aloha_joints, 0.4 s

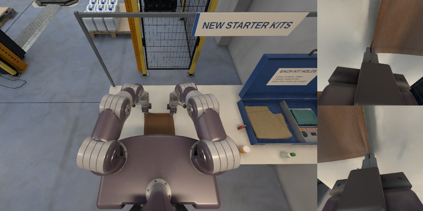R joints -10 83 31 45 3 27 -82, 449 -112 850, -12 1 -99, 99 -1 -12, 3. L joints -12 83 31 42 4 28 -83, 458 101 850, -10 -1 -100, -100 2 10, 3. Torso joints 967. Base. Head 0 62. Camera 10 0 1824, 47 0 -89, 0 -100 0
[-0.203, 1.457, 0.547, 0.739, 0.066, 0.487, -1.444, 0.03, -0.181, 1.448, 0.542, 0.785, 0.057, 0.477, -1.433, 0.03, 0.967, 0.000, 0.000, 0.000, -0.001, 1.084]

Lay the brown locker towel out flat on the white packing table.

[-0.200, 1.578, 0.445, 0.646, 0.048, 0.606, -1.425, 0.00, -0.175, 1.563, 0.449, 0.692, 0.049, 0.592, -1.428, 0.01, 0.967, 0.000, 0.000, 0.000, -0.002, 1.084]
